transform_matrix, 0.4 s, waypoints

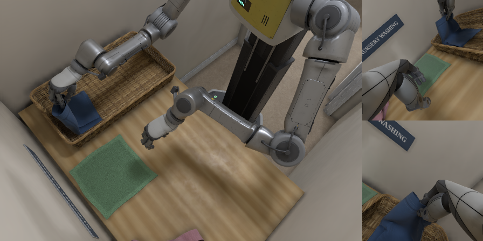R 810 -233 167, 39 3 -92, 92 7 39, 0, tips 17 43 134, 27 56 136, 6 57 136, -11 52 131. L 593 84 144, 0 0 -100, -98 17 0, 42, tips 14 -22 134, 24 -80 135, 7 -80 135, -11 -81 131. Base. Camera 809 440 1089, -31 -34 -89, -80 60 6
right matrix: -0.076 0.918 0.390 0.810 0.997 0.070 0.031 -0.233 0.001 0.391 -0.920 0.167; gripper: 0.000; thumb: 0.017 0.043 0.134; index: 0.027 0.056 0.136; middle: 0.006 0.057 0.136; ring: -0.011 0.052 0.131
left matrix: -0.173 -0.985 -0.001 0.593 -0.985 0.173 0.003 0.084 -0.003 0.002 -1.000 0.144; gripper: 0.042; thumb: 0.014 -0.022 0.134; index: 0.024 -0.080 0.135; middle: 0.007 -0.080 0.135; ring: -0.011 -0.081 0.131
base: 0.000 0.000 0.000

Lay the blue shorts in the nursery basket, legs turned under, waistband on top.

right matrix: -0.011 0.871 0.491 0.719 1.000 0.012 0.002 -0.230 -0.004 0.491 -0.871 0.087; thumb: 0.022 0.080 0.115; index: 0.019 0.031 0.124; middle: 0.006 0.044 0.130
left matrix: -0.173 -0.985 -0.001 0.592 -0.985 0.173 0.004 0.084 -0.003 0.002 -1.000 0.143; index: 0.024 -0.081 0.135
